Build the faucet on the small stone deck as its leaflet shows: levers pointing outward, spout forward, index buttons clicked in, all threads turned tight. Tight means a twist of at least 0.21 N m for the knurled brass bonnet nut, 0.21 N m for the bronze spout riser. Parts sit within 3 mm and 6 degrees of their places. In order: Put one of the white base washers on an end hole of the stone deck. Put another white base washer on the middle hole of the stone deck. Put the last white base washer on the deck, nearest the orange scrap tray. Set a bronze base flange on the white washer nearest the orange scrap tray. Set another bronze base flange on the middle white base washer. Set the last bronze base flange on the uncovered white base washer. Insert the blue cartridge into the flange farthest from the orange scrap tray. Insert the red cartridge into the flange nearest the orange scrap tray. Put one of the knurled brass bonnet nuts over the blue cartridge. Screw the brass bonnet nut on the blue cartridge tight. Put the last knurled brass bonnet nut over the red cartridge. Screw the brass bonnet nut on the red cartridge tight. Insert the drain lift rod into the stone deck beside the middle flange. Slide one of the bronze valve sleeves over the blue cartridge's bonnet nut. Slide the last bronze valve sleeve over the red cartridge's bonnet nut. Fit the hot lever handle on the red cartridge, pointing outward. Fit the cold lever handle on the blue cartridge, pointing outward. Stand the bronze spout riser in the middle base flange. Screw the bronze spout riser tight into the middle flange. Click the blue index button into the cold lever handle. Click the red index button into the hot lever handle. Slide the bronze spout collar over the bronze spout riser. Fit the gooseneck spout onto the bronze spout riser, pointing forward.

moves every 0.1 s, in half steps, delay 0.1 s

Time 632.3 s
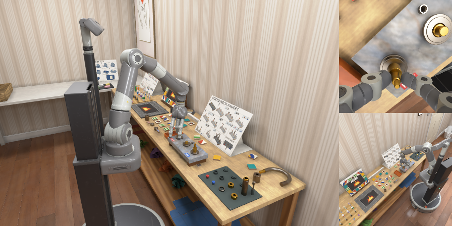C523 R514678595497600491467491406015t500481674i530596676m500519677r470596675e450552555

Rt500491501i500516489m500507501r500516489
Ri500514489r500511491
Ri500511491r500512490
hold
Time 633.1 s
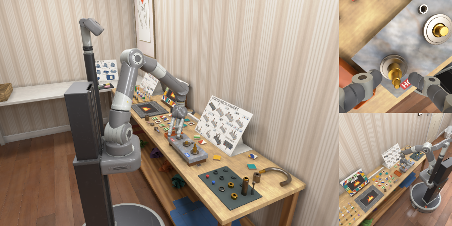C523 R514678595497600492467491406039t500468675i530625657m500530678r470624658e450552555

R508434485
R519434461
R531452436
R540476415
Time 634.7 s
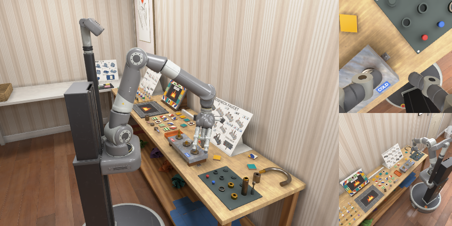C523 R546663528497600495469494405039t500467675i530625657m500530678r470624657e460549535

R545514403
R545522406501500499500
R545532409501500499500
R542540409
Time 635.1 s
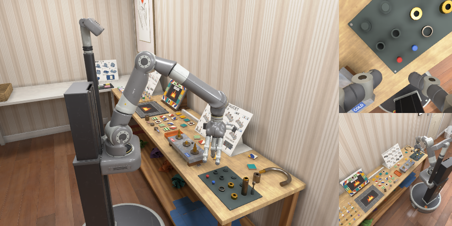C523 R557666506498600496470495405039t500467675i530625657m500530678r470624657e473554534

R541548413
R541554416500498497500
R541556416
R540556417501500499500
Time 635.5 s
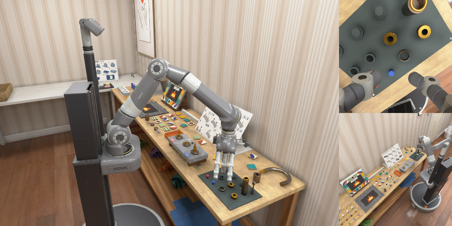C523 R566676486498600496471496404039t500467675i530625657m500530678r470624657e489562528

R536550428
R530542441500500497500
R518526462
R508510485500500497500
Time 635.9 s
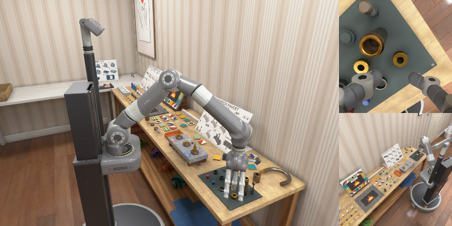C523 R574687470498600497471497404039t500467675i530625657m500530678r470624657e502573520

hold
hold
hold
hold
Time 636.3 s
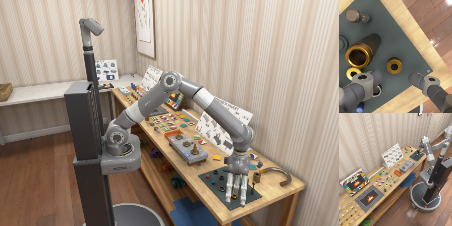C523 R575689468499600497471497404039t500467675i530625657m500530678r470624657e503574518

R500510500
R500522500
R499538501
R499546501
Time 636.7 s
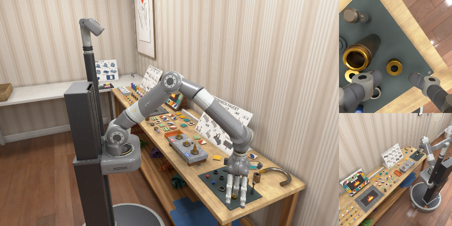C523 R575691468499600497471497404039t500467675i530625657m500530678r470624657e503575518

R500540500
R500526497
R500512500
hold
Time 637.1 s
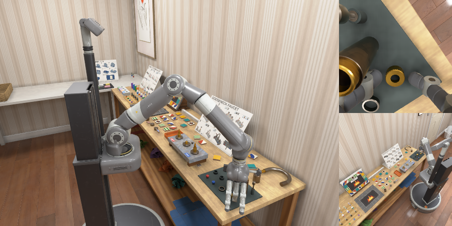C523 R575699468499600497471497404039t500468675i530625657m500530678r470624657e506579518

hold
Rt500503501m500495500
hold
Rt500504501m500495500
R499504499t500504500m500495500
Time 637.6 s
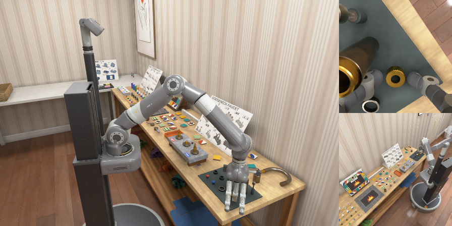C523 R575699468499600498471498404035t500469676i530625657m500527678r470624657e506579517

Rt500505500m500495500
Rt500505500m500495500
Rt500505500m500495500
Rt500502499m500497499
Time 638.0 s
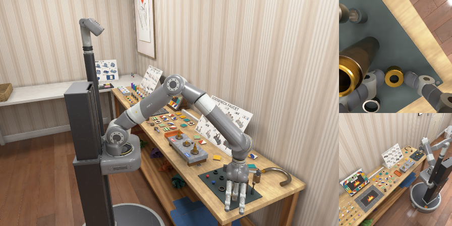C523 R575699468499600498471498404027t500472676i530625657m500522679r470624657e506578517

Rt500505498i500496503m500492497r500497503
Rt500508497i500493506m500487495r500493506
R499500499t500510497i500493506m500487495r500493506
R499492499i500492506r500492506
R497476506499492501500i500492506r500492506
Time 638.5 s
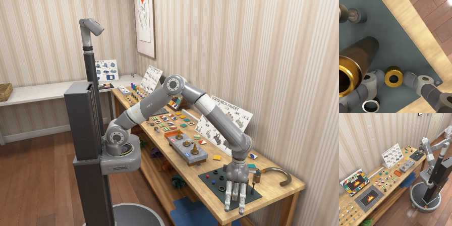C523 R575699468499600498471498404024t500473675i530619662m500520678r470619662e506578517

R495456514500476500500i500492506m500487495r500492506
R487440529501454501500i500492505r500492505
R477430544500428503500i500492505r500492505
R473426554500412503500i500492505r500493504
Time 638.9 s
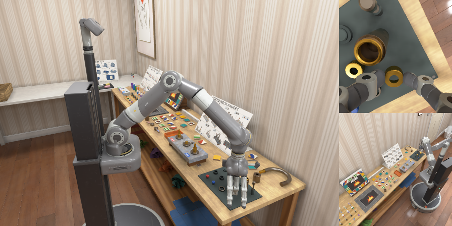C523 R573691471499600498490498401024t500473675i530610668m500520678r470610668e501572518

R473426556502408504500i500492505r500492504
R473430556503408506500i500493504r500493504
R473434556503408506500r500494503
R471442555503408503500r500495502
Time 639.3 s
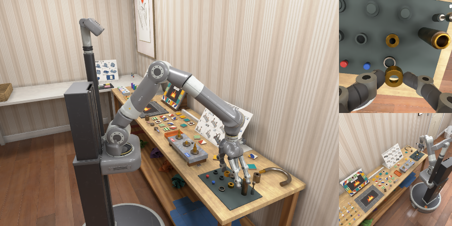C523 R567675483499600497556498417024t500473675i530601674m500520678r470601674e486560518

R471454555503410503500
R473468556503410506500i500498501r500497501
R474480558503408506500
R474488555503408503500
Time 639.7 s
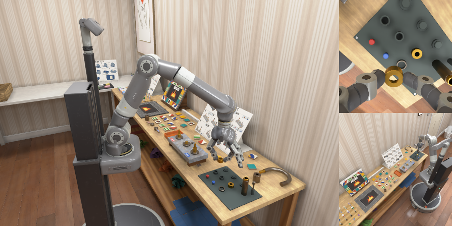C523 R561664496499600498597501474024t500473675i530598675m500520678r470596676e475553518

R473496554503408503500
R471500555503410503500
R473500556503410503500
R473500556503408503500
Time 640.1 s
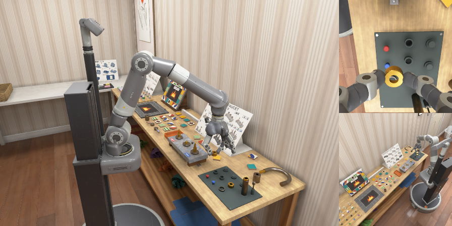C523 R555663508498600499590502544024t500473675i530597676m500520678r470595676e468550518

R474500555504408501500
R473502554504408501500
R471502555503410500500
R473502556503410500500
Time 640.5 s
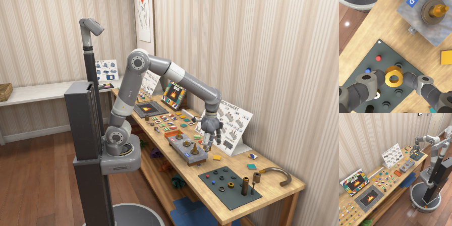C523 R549663521498600500539501592024t500473675i530597676m500520678r470595676e463548518

R473502556503408503500
R473506554503408503500
R474506555504408501500
R473506556504408501500
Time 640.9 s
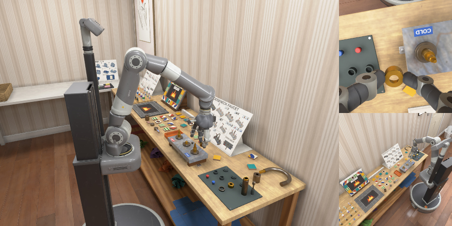C523 R543664533497600500470499595024t500473675i530597676m500520678r470595676e459547519

R471506555504410498500
R475506551504418498500
R479504541503432500500
R487504526501456501500
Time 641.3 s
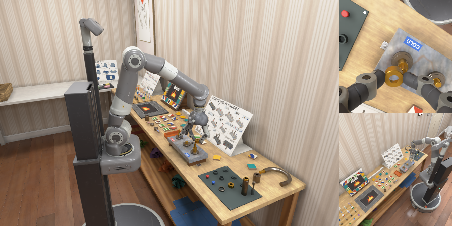C523 R537665545498600501416498555024t500473675i530597676m500520678r470595676e457546521

R493502510501482501500
R499500501
hold
hold
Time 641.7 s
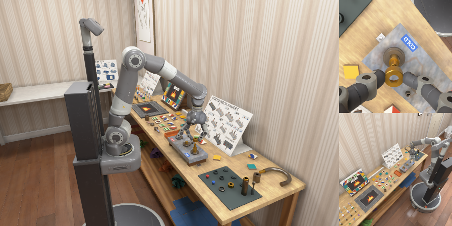C523 R535666549497600501407497536024t500473675i530597676m500520678r470595676e457546521

R499514499501502499500
R496528499
R497528500501500499500
R500522500
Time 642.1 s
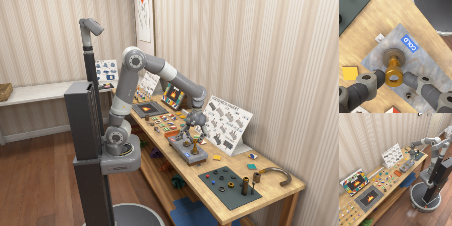C523 R535669549497600501407497537024t500473675i530597676m500520678r470595676e458546521

R500524500
R500530500
R500534500
R500532500
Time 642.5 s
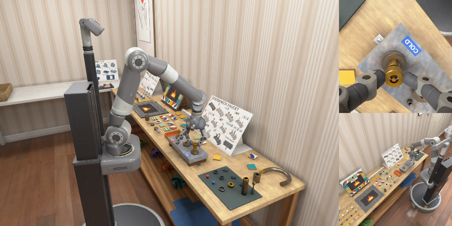C523 R535675549498600502407497537024t500473675i530597676m500520678r470595676e461547521

R500518500
R500506500
hold
hold
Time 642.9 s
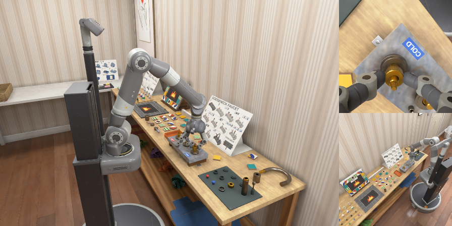C523 R535679549498600502407497537024t500473675i530597676m500520677r470595676e464548521

R500502500500522500500
R500502500500548500500
R501502501500570500500
R501502501500588500500
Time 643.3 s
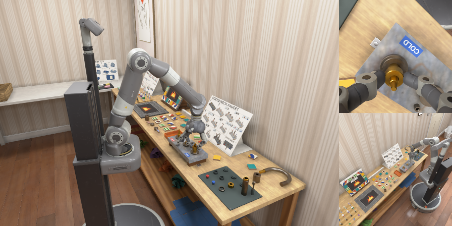C523 R535679549498600502415497553024t500473675i530597676m500521677r470595676e463548522

R501502501500596500500
R501502501500596500500
R501502501500596500500
R503502500500598500500
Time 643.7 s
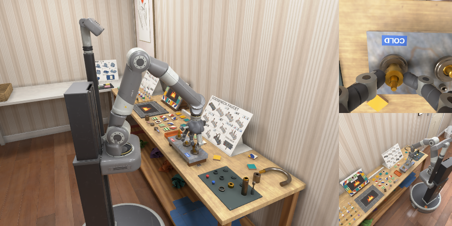C523 R535679549500600503469497595024t500473675i530597676m500521677r470595676e462548523

R503502500500598500500
R503502500500596500500
R503502500500596500500
R503502500500596500500
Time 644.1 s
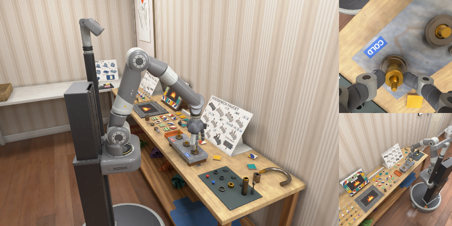C523 R535680549502600502541497591024t500473675i530597676m500520677r470595676e461548525

R503502500500596500500
R501502499500598500500
R501502499500598500500
R501502499500596500500e497502519
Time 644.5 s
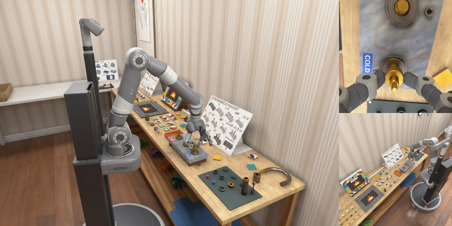C523 R535680549502600500592498540024t500473675i530597676m500520677r470595676e460548528

R501502499500596500500
R501502499499598499500
R500502497499600499500
R500502497500602500500
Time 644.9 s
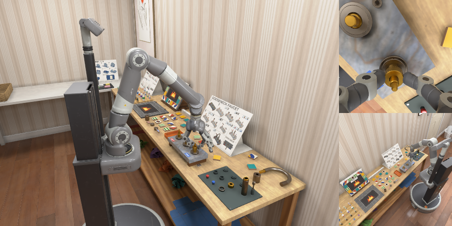C523 R536680549502600498594497467024t500473675i530597676m500520677r470595676e460548531

R500502497500602500500
R500502497500602500500
R499502499500604500500
R499502499500606500500
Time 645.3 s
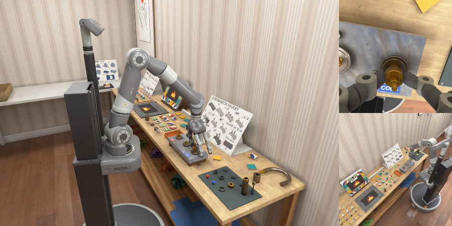C523 R535680548500600497544498410024t500473675i530597676m500520677r470595676e460549534

R499502499500608500500
R499502499500606500500
R499502499500606500500
R499502501500606500500
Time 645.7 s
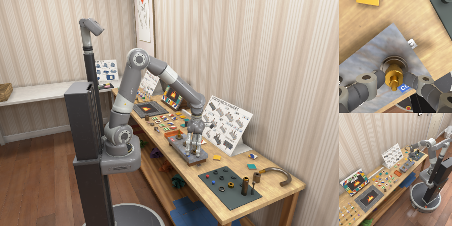C523 R535680548498600498465498406024t500473675i530597676m500520677r470595676e460549537

R499502501499608501500
R499502501499600501500
R499502501500582500500
R500502500500556500500
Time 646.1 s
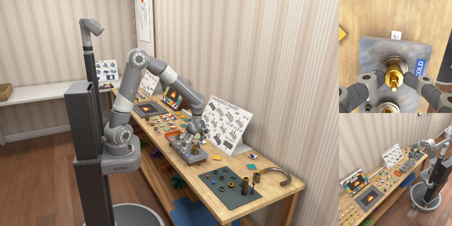C523 R535680548497600500409497459024t500473675i530597676m500521677r470595676e459550540

R500502500500526500500
R500502500500508500500
hold
hold
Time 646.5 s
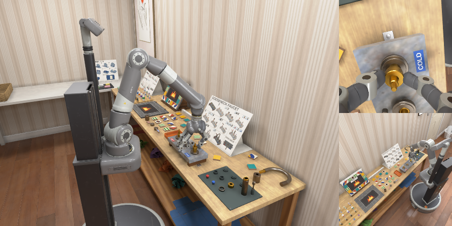C523 R535680548497600501401497484024t500473675i530597676m500521677r470595676e459550541

R500502500500496500500t500505499m500493498
Rt500501500m500499500
R500502500500496500500t500499500m500501500
R500502500500494500500t500497500m500502500
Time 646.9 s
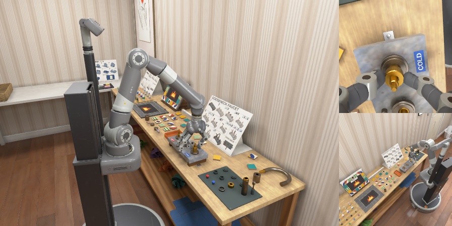C523 R535680548497600501402498482025t500473675i530597676m500521678r470595676e459550541

R500502500500490500500t500496500m500503500
R500500500499484501500t500496500m500503500
R500500500499466501500
R501500499500442500500t500499500i500512493m500504500r500513493
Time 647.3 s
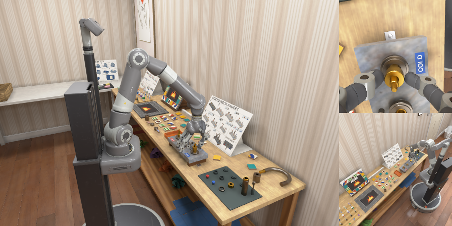C523 R535680548497600500403497475032t500470676i530597676m500525678r470595676e459550541

R501500499500418500500i500520488m500504500r500517491
R500500500500402500500i500520487r500517490
R501500501500396500500i500514490r500516489
R501498499500394500500i500506495r500514490
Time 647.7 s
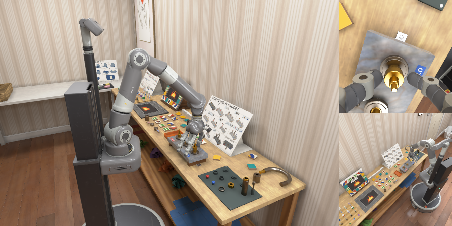C523 R535680548497600498434497425037t500468676i530615665m500529678r470610668e460550539

R501500499500394500500i500505496
R501500501500394500500i500505496r500506495
R501500501500396500500i500505496
R500500500500398500500i500504496
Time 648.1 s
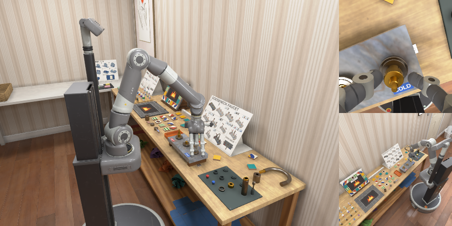C523 R535680548500600496510496401038t500468676i530620661m500529678r470623658e460549535

R500500500500400500500i500503497
R501500501500400500500
R500500500500400500500
R500500500500402500500
